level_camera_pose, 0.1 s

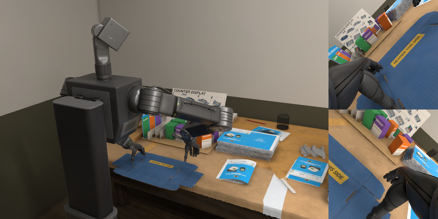R 106 791 1486, -14 98 -10, 43 15 89, 81, tips 13 -11 103, 18 89 104, 3 89 105, -11 90 102, -24 88 86. L -176 831 1568, 6 100 6, -64 9 -76, 81, tips 13 10 103, 18 -89 104, 3 -90 105, -11 -91 102, -24 -88 86. Base. Camera 1672, -1 33 95, 100 3 0
R526698621486598490543515589081t500500500i500500500m500500500r500500500l500500500 L456708642506600506436509424081t500500500i500500500m500500500r500500500l500500500 B500500500

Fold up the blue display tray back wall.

R518699635481598498537509593081m500499500 L463708633515598515432521429081r500501501
